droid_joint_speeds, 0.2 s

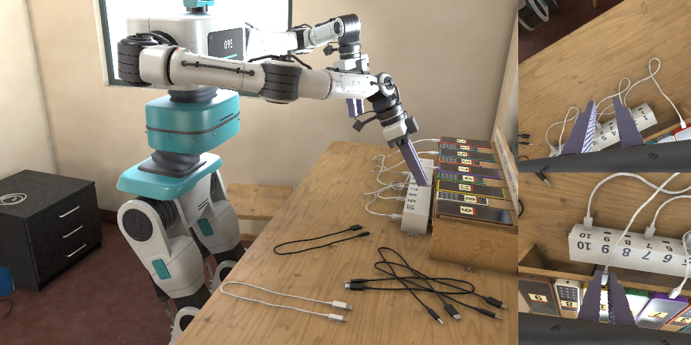R joints 84 -7 -98 51 62 -67 66, 653 60 116, 50 0 -87, -1 100 -1, 11. L joints 78 67 -66 118 83 -96 29, 435 307 213, 19 0 -98, 33 94 6, 30. Torso joints 355. Base. Camera 663 -1071 557, -35 86 -37, 93 37 0

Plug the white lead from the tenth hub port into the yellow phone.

[0.00, 0.00, 0.00, 0.01, 0.00, 0.00, 0.00, 1.00, 0.00, 0.00, 0.00, 0.00, 0.00, 0.00, 0.00, 0.77, 0.000, 0.000, 0.000, 0.00]
